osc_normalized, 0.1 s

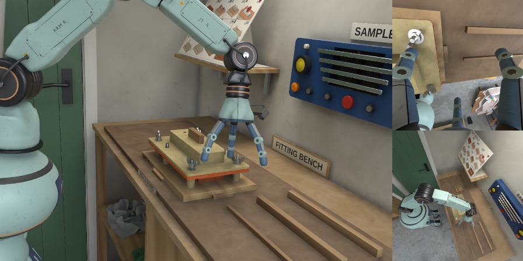R 470 -291 135, -13 -23 -96, -44 -86 26, 142, tips 0 -84 146, 71 41 147, -71 41 147. Base. Camera -25 -1071 475, 43 86 -29, 90 -43 6

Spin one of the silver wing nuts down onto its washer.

[-0.040, 0.014, 0.089, -0.003, -0.012, -0.067, -1.00, 0.000, 0.000, 0.000, 0.000, 0.000, 0.000, 0.000, 0.000, 0.000, 0.000, 0.000, 0.000]
